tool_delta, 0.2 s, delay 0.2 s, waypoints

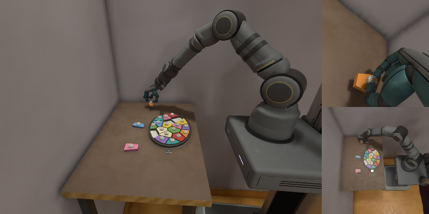R -58 401 813, 0 100 0, -90 0 43, 6, tips 15 25 91, 15 50 92, 6 37 58. Base. Camera 1289, -1 47 88, 100 1 0

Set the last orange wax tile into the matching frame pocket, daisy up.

R528460487500500475494t500503499i500497499m500500500 B500500501
